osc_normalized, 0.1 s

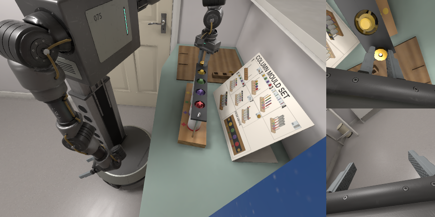R 16 -326 587, -71 -60 -37, -47 79 -39, 110. L 437 260 1056, 0 0 -100, -91 41 0, 24. Base. Camera 541 -473 1487, -26 62 -74, 91 42 2

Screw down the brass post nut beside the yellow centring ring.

[0.000, 0.000, 0.000, 0.000, 0.000, 0.000, -1.00, 0.000, 0.000, 0.000, 0.000, 0.000, 0.000, 0.29, 0.000, 0.000, 0.000]
